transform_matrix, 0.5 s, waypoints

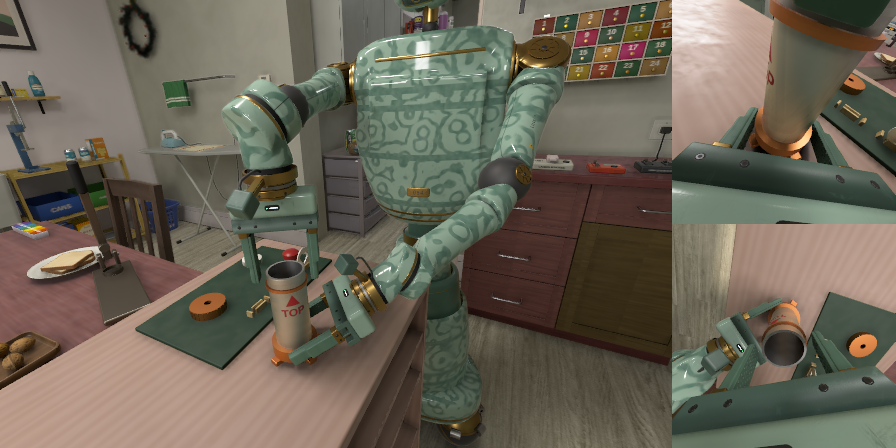R 629 -120 149, -1 0 -100, 42 -91 0, 74. L 628 -118 25, 52 -74 -42, -82 -57 0, 71. Base. Camera 960 111 379, -85 -37 -38, -38 92 -6
right matrix: 0.908 0.418 -0.010 0.629 0.418 -0.908 0.001 -0.120 -0.009 -0.005 -1.000 0.149; gripper: 0.074
left matrix: 0.242 -0.821 0.517 0.628 -0.345 -0.571 -0.745 -0.118 0.907 0.002 -0.421 0.025; gripper: 0.071
base: 0.000 0.000 0.000

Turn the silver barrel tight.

right matrix: 0.541 0.841 -0.005 0.629 0.841 -0.541 -0.002 -0.119 -0.005 -0.003 -1.000 0.149; gripper: 0.034
left matrix: 0.241 -0.820 0.518 0.628 -0.349 -0.572 -0.743 -0.118 0.906 -0.002 -0.424 0.024; gripper: 0.061
